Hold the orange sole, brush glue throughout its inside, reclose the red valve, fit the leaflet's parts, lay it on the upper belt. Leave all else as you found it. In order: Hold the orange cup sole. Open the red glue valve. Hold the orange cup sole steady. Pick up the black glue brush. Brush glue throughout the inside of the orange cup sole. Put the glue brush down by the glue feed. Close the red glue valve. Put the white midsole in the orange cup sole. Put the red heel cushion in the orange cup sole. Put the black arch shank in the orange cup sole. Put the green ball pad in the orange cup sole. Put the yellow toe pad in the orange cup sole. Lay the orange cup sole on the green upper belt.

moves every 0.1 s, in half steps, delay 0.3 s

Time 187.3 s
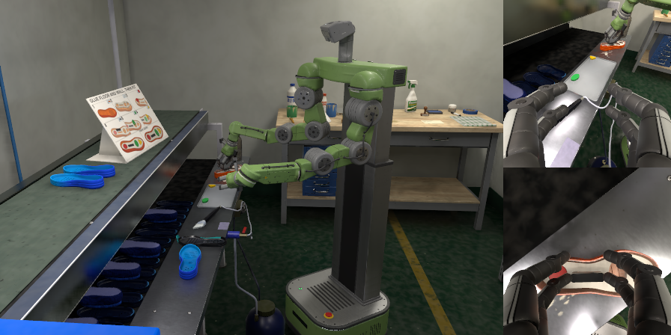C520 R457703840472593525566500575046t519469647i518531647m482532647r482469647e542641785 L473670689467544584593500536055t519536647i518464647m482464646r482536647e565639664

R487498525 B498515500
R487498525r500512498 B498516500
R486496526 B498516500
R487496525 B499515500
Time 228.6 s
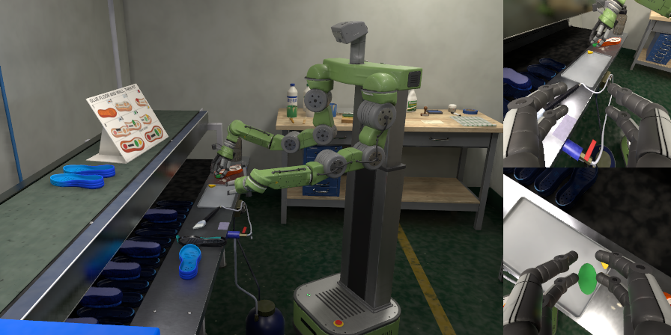C520 R451693783458588478455500589023t518480646i518519647m482521647r482479647e548648767 L482670674467544584593500536055t519536647i518464647m482464646r482536647e574636650

R523500588503548499500m500491498
R520498588502548501500
R520498588502548501500r500509498
R521498587502546501500
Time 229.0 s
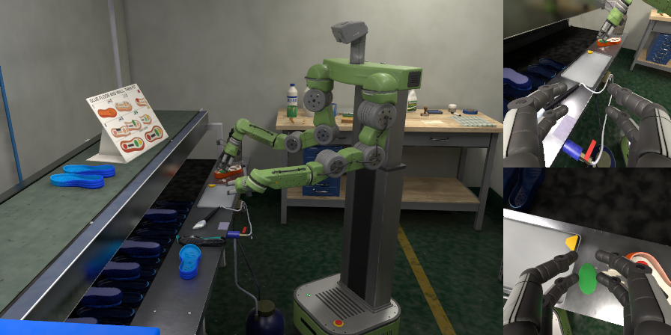C520 R456693802454588493487501599023t518480646i518519647m482521647r482480647e551648769 L482670674467544584593500536055t519536647i518464647m482464646r482536647e574636650

R523498588501548498500m500490497
R522498589501548498500
R520498588502548501500r500510497
R520498588502546501500
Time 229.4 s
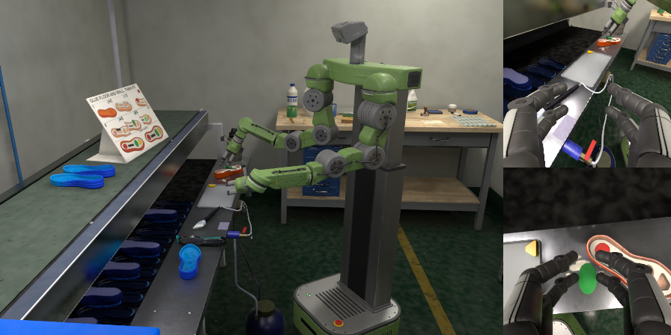C520 R460693821454588509521501598023t518480646i518519647m482521647r482480647e552648772 L482670674467544584593500536055t519536647i518464647m482464646r482536647e574636650

R521500587502546501500m500490497
R519506579503542499500r500510496
R513520552503530499500
R506532526503514499500m500489496r500510496
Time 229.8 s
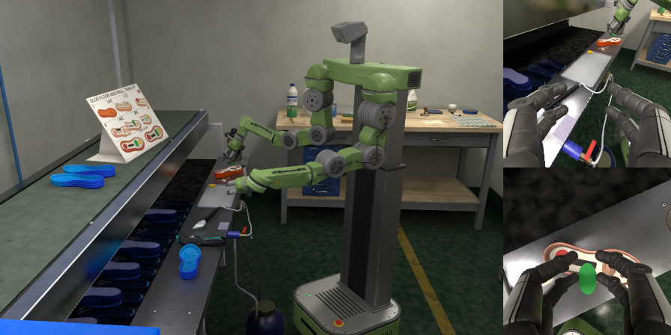C520 R464693840460588523552501585023t518480646i518519647m482521647r482480647e550646777 L482670674467544584593500536055t519536647i518464647m482464646r482536647e574636650

R505538507500504500500
R502530501
R504518497
Rr500511496
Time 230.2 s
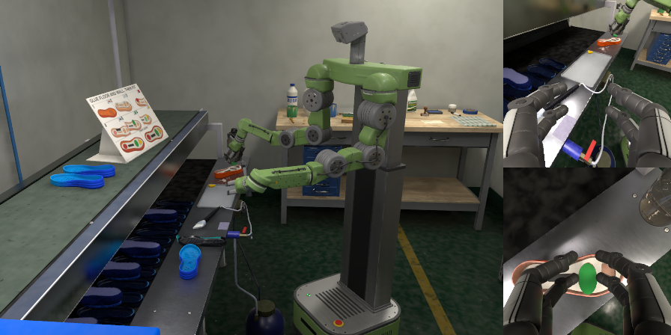C520 R466698850465588531566500575023t518480646i518519647m482520647r482480647e547646781 L482670674467544584593500536055t519536647i518464647m482464646r482536647e574636650

Rm500489496
R501498498
hold
Rr500512496
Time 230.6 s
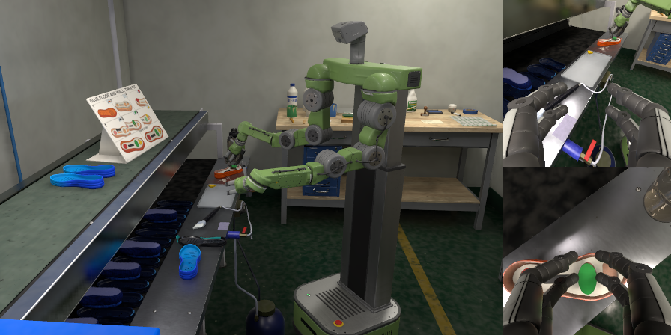C520 R466702850465588531566500575023t518480646i518519647m482520647r482480647e547647781 L482670674467544584593500536055t519536647i518464647m482464646r482536647e574636650

hold
R500498500
Rm500488496
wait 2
R503500499
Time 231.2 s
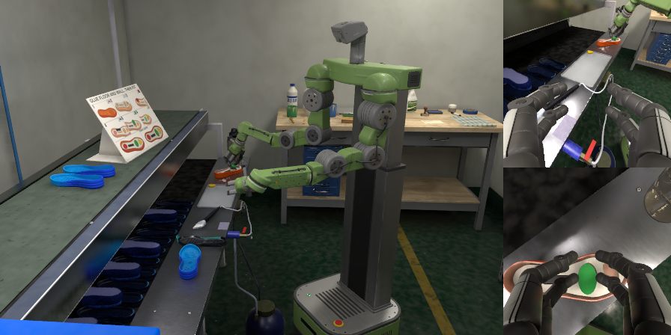C520 R466702850465588531566500575023t518480646i518519647m482520647r482480647e547647781 L482670674467544584593500536055t519536647i518464647m482464646r482536647e574636650

R505504498502500501500r500513496
R505508498
R505506498
R503504499
hold
R503498499
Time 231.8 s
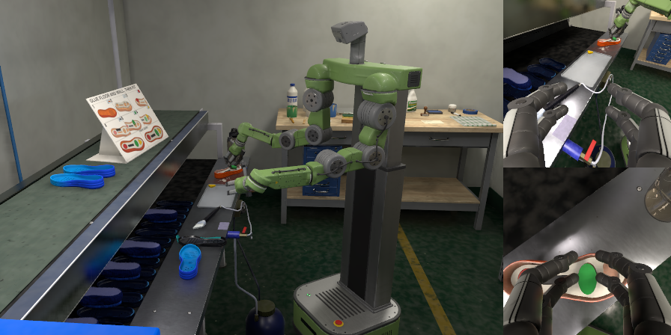C520 R466703850465588531566500575023t518480646i518519647m482520647r482480647e547648781 L482670674467544584593500536055t519536647i518464647m482464646r482536647e574636650

Rm500487496r500514496
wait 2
R502500501
R502504501
hold
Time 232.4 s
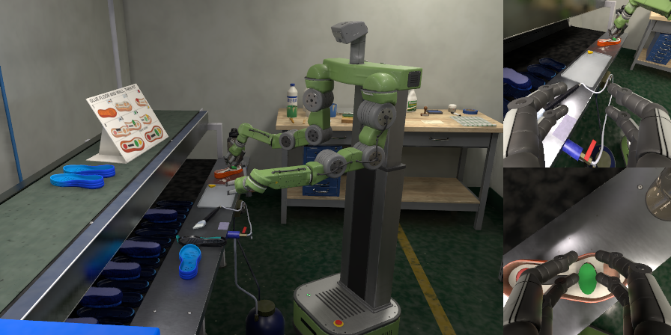C520 R466704850465588531566500575023t518480646i518519647m482520647r482480647e547648780 L482670674467544584593500536055t519536647i518464647m482464646r482536647e574636650

hold
hold
Rt500497500i500504500m500490496r500511496
Rt500494500i500506500m500493497r500507496
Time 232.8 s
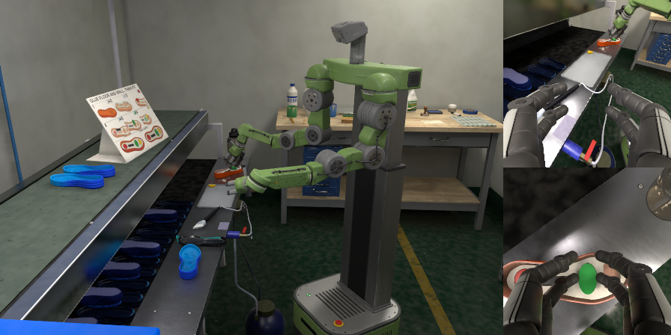C520 R466704850465588531566500575023t518480646i518519647m482520647r482480647e547648781 L482670674467544584593500536055t519536647i518464647m482464646r482536647e574636650

Ri500506500m500494497r500506496
Rm500495497r500505497
Rm500495498r500504498
Rm500496498r500503499
Rm500497499r500502499
Rm500498499r500501499
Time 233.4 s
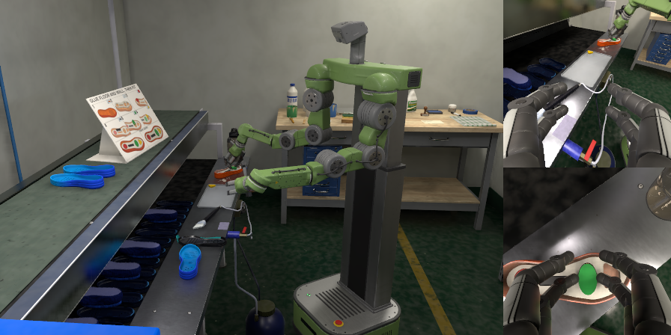C520 R466704850465588531566500575034t518475646i518525647m482521646r482480645e547648781 L482670674467544584593500536055t519536647i518464647m482464646r482536647e574636650

Rm500499499
Rr500501500
R503494499m500501500r500500501
R503480499499500497500m500501501r500499501
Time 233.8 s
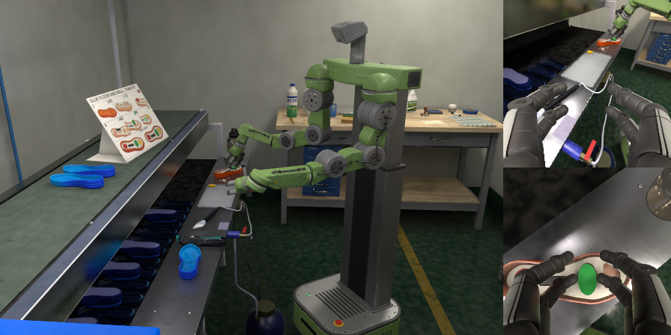C520 R466704850465588531566500575035t518474646i518525647m482521645r482478645e547648781 L482670674467544584593500536055t519536647i518464647m482464646r482536647e574636650

R500466500497500494500r500499501
R497464501489500487500m500502501r500498500
R495472502479500480500m500503501r500497501
R495480502474502472500
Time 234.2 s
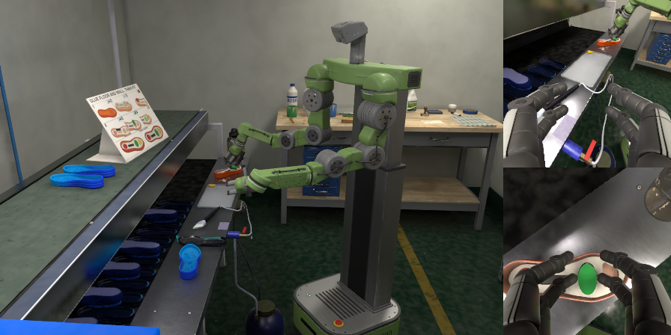C520 R466702850466589531566499575035t518474646i518525647m482523646r482478646e547648781 L482670674467544584593500536055t519536647i518464647m482464646r482536647e574636650

R495484502474502472500
R497484501478500477500
R500486500484500482500
R501490498491500491500
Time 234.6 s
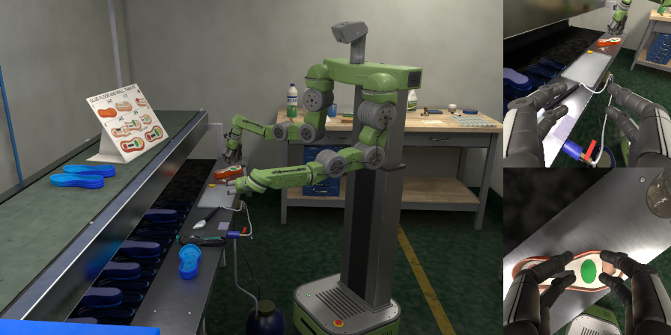C520 R465698850480596518567500574035t518474646i518526647m482525647r482475647e538639788 L482670674467544584593500536055t519536647i518464647m482464646r482536647e574636650

hold
R503498499498500499500
hold
hold
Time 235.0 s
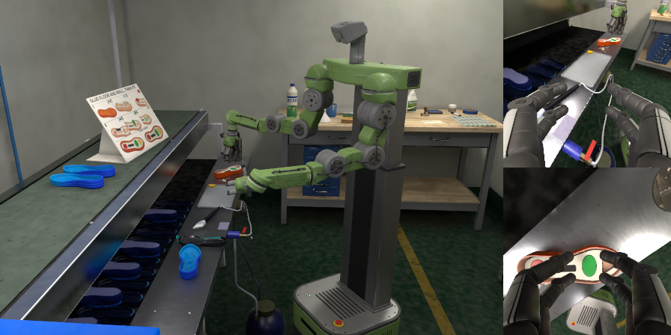C520 R465696850491599508567500574035t518474646i518526647m482525647r482475647e530629795 L482670674467544584593500536055t519536647i518464647m482464646r482536647e574636650

R496498482501484503500t500502500i500498500m500499500r500501500
R490496460503466506500t500503500i500495499m500495499r500505499
R483498439502450508500t500501500i500499500m500499500r500501500
R478496427501440510500
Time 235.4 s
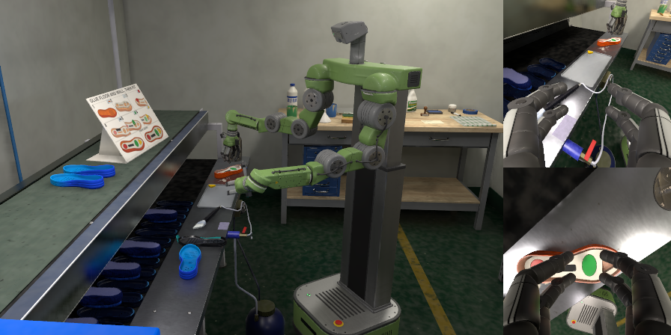C520 R465696850491599508566500575035t518475646i518526647m482525647r482475647e529629796 L482670674467544584593500536055t519536647i518464647m482464646r482536647e574636650

R478498424500434512500
R476498423502432513500
R475500425500434512500
R475498425499434511500
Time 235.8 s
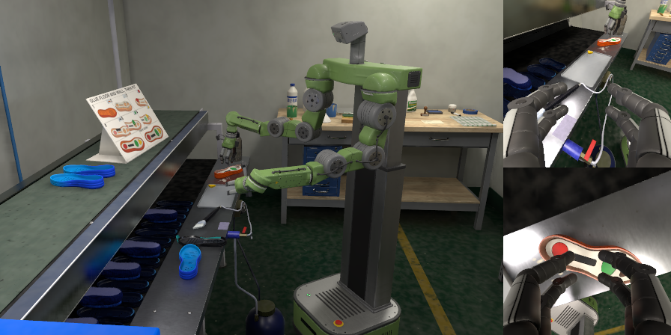C520 R460696837482598505534502594032t518476646i518524647m482524647r482476647e533633789 L482670674467543584593500536055t519536647i518464647m482464646r482536647e574636650

R475498425497434510500
R475498425497432510500
R475498425494432511500
R474496427494434511500
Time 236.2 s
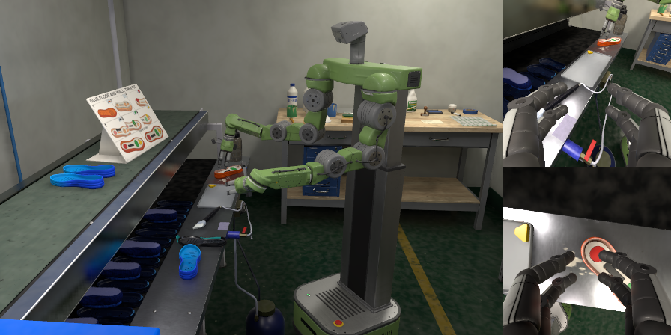C520 R454696821475597495486502599032t518476646i518524647m482524647r482476647e535637783 L482670674467544584593500536055t519536647i518464647m482464646r482536647e574636650

R475498425493434510500
R475498425491434509500
R475498425491434509500
R475496429493436510500
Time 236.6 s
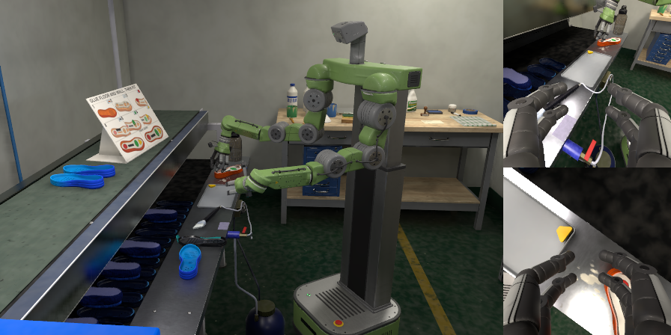C520 R448696805474594480442502581032t518476646i518524647m482524647r482476647e533638781 L482670674467544584593500536055t519536647i518464647m482464646r482536647e574636650

R480498441493448508500
R485496456495462504500
R495496477496478503500
hold
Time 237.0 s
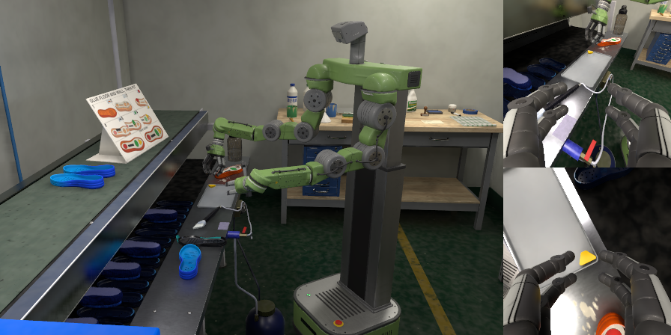C520 R443696790482592464411501546032t518476646i518524647m482524647r482476647e525635780 L482670674467544584593500536055t519536647i518464647m482464646r482536647e574636650

hold
R503498499
R503502499499500497500
R505520503496500486500
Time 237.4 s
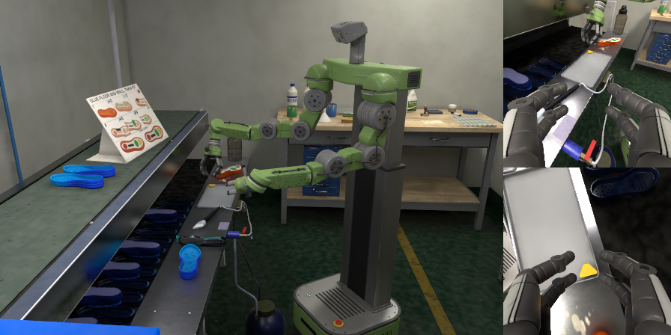C520 R441696786486591460406500534032t518476646i518524647m482524647r482476647e521633780 L482670674467544584593500536055t519536647i518464647m482464646r482536647e575636650

R510538507494500478500
R511544508492500477500
R511536506493502483500
R509522500
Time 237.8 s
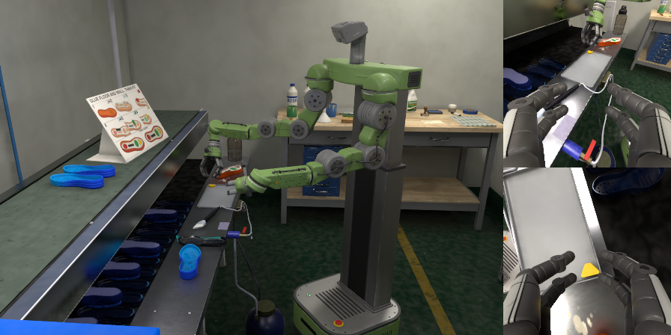C520 R442699786492590458406507534032t518476646i518524647m482524647r482476647e519632781 L482670674467543584593500536055t519536647i518464647m482464646r482536647e575636650

R509514496501500498500
R509506491
R509504487
R509504484
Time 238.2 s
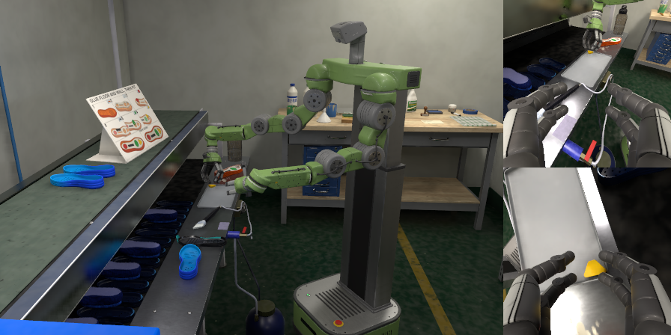C520 R443706787501589454408518534032t518476646i518524647m482524647r482476647e511628785 L482670675467544584593500536055t519536647i518464647m482464646r482536647e575636650

R510502482
R510502482
R510502482
R511502483
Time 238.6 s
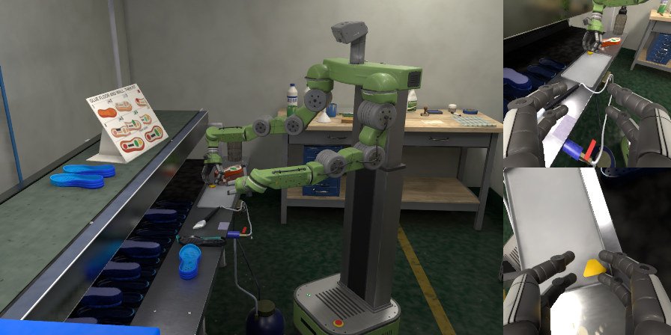C520 R445707785500589455407517534032t518476646i518524647m482523646r482476647e513630783 L482670674467543584593500536055t519536647i518464647m482464646r482536647e575636650

R512502482m500502501
R512502482
R511500483
R509492487
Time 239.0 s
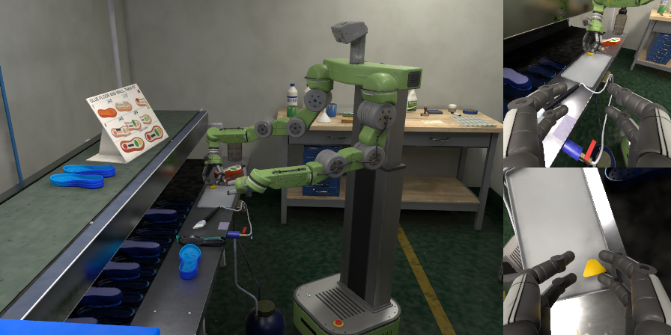C520 R446707782500589455407517534032t518476646i518524647m482523646r482476647e515632781 L482670674467544584593500536055t519536647i518464647m482464646r482536647e574636650

R507484490498498499500m500502501
R504474493500488500500
R504472497502476501500m500499500
R503476499504458505500m500499500
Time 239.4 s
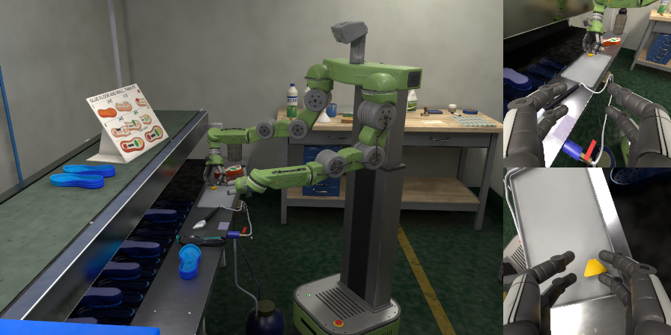C520 R447706779500589455407517534032t518476646i518524647m482524647r482476647e517633779 L482670674467544584593500536055t519536647i518464647m482464646r482536647e574636650

R503484499506444506500
R504490497508438507500
R504490497510438507500
R505490498510438510500
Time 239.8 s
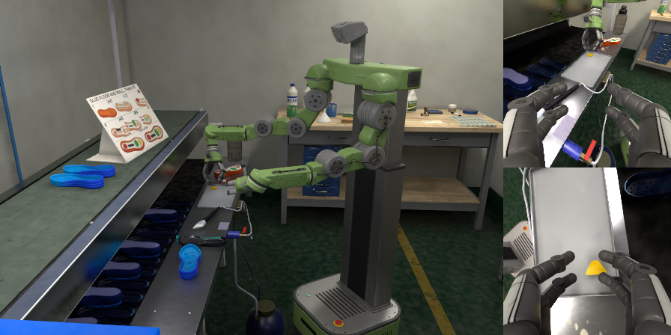C520 R448702779508590458402515513032t518476646i518524647m482524647r482476647e515630779 L482670674467544584593500536055t519536647i518464647m482464646r482536647e575636650

R505488496511438513500
R506488497509438512500
R506488497508438511500
R505492498506438510500
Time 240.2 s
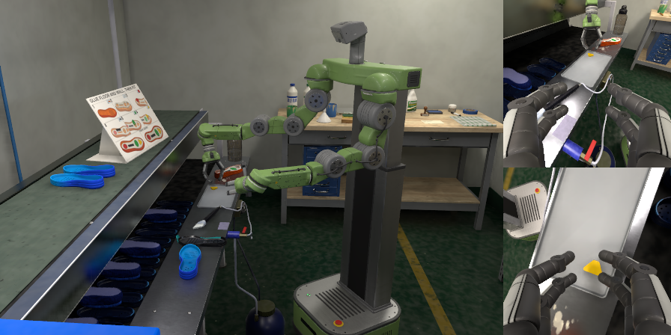C520 R448700779519594470405509469032t518476646i518524647m482524647r482476647e510627776 L482670674467544584593500536055t519536647i518464647m482464646r482536647e575636650

R505492498502438508500
R505492498500436504500
R506490497498436504500
R505490498497438501500
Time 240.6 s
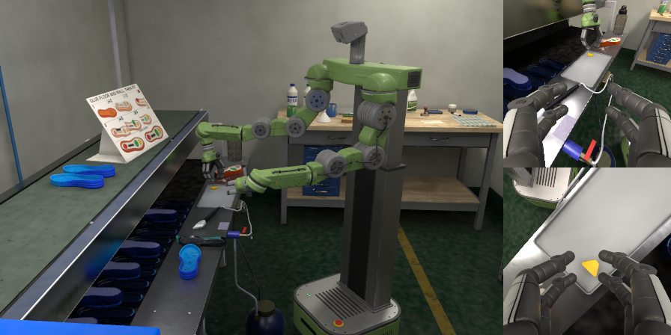C520 R449699779521596484428505431032t518476646i518524647m482524647r482476647e510630772 L482670674467544584593500536055t519536647i518464647m482464646r482536647e575636650

R505490498495440497500
R504490497495450497500
R505494498496462498500
R505496498498478499500
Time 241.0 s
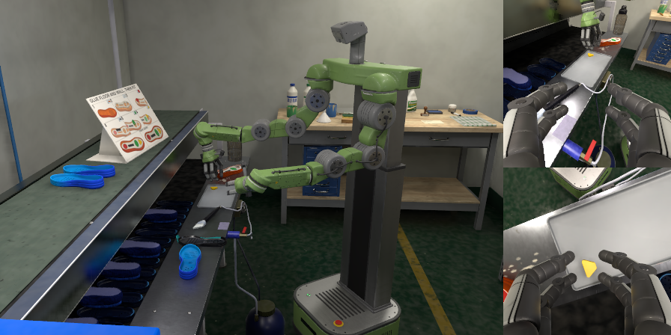C520 R449697779525597493465502406032t518476646i518524647m482524647r482476647e510632769 L482670674467544584593500536055t519536647i518464647m482464646r482536647e575636650

hold
R503496499
hold
hold
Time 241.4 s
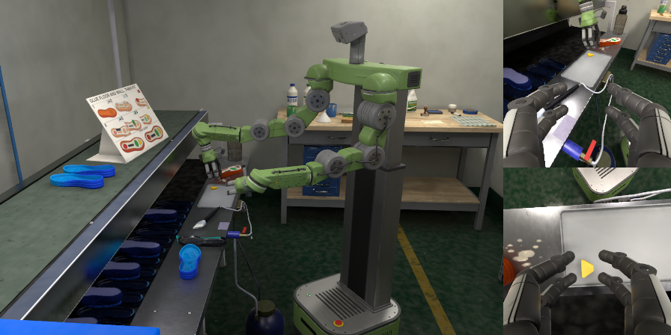C520 R449696779528596497488500401032t518476646i518524647m482524647r482476647e509631768 L482670674467544584593500536055t519536647i518464647m482464646r482536647e575636650

hold
hold
R505498498
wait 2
R504496500
hold
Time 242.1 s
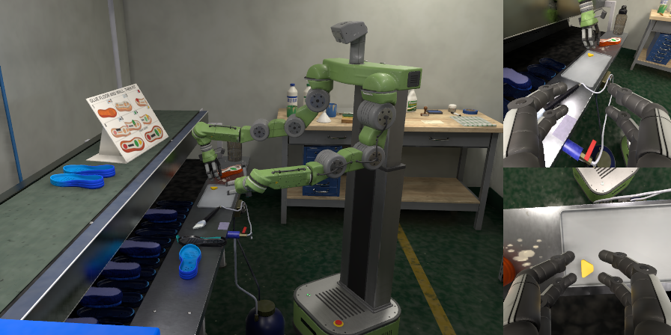C520 R450696779528596497488500401032t518476646i518524647m482524647r482476647e509631768 L482670674467544584593500536055t519536647i518464647m482464646r482536647e575636650

R503510499
R501532498500498500500
R500548500
R500550500501498503500
R500544500501498503500
R501532498
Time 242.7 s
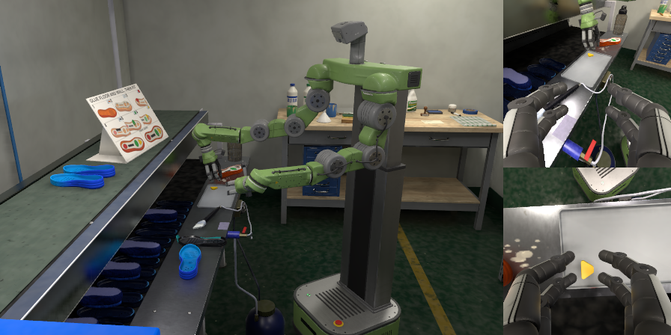C520 R450699779528596497488500401032t518476646i518524647m482524647r482476647e508632768 L482670674467544584593500536055t519536647i518464647m482464646r482536647e575636650

R503516499
R505506498
hold
hold
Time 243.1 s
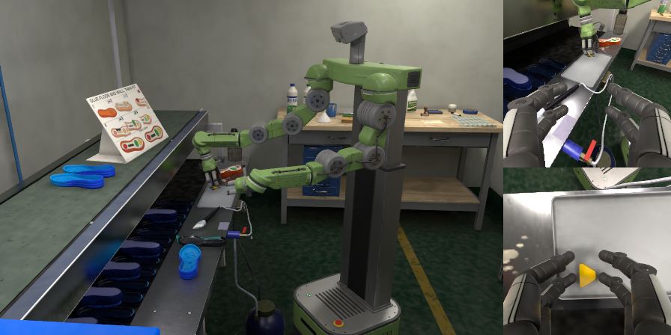C520 R449709779528596497490500401032t518476646i518524647m482524647r482476647e507635768 L482670674467544584593500536055t519536647i518464647m482464646r482536647e575636650

hold
Rt500504500i500495500m500495500r500505500
hold
Rt500504500i500495500m500495500r500505500
Rt500501500i500497499m500497499r500503499
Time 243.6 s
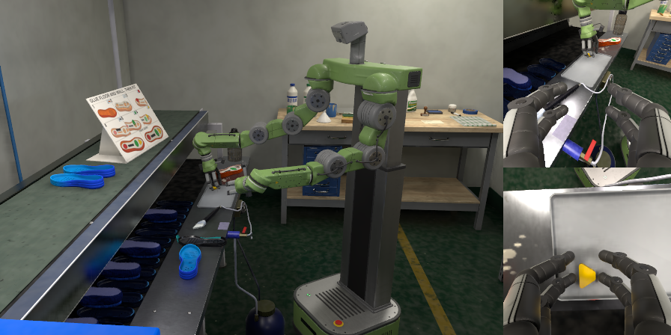C520 R449710779527596497490500401032t518476646i518524647m482524647r482476647e507635768 L482670674467544584593500536055t519536647i518464647m482464646r482536647e575636650

Rt500501500r500503499
Rt500501500i500498499m500497499r500503499
hold
Ri500499500
hold
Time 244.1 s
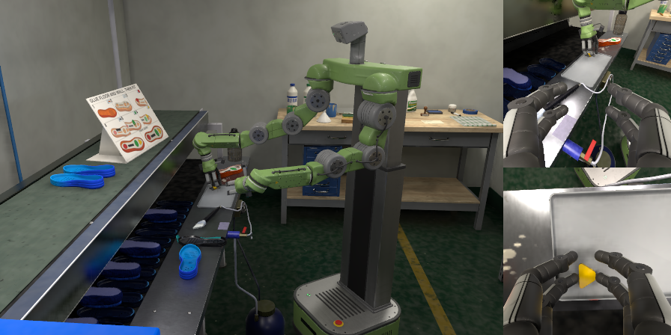C520 R449710779527596497490500401021t518481646i518518646m482520646r482480646e507635768 L482670674467544584593500536055t519536647i518464647m482464646r482536647e575636650

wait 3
R505478498
R504454500
R504434502500504500500
R507434508500512500500
R513444523499532497500
R516460538499550497500
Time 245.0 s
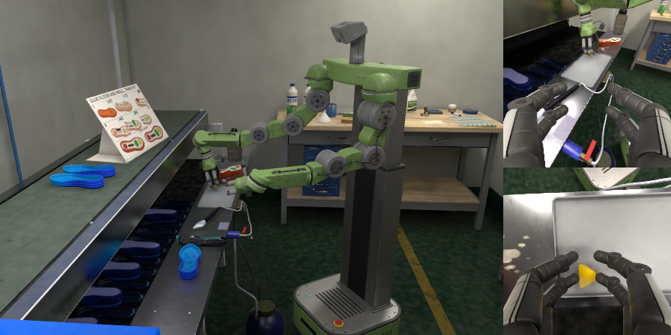C520 R449706779527596497490500401020t518481646i518517646m482520646r482480646e508635768 L482670674467544584593500536055t519536647i518464647m482464646r482536647e575636650

R516478545498560499500
R517492548500564500500
R519496549500566500500e517500536
R520498547500566500500e520506534
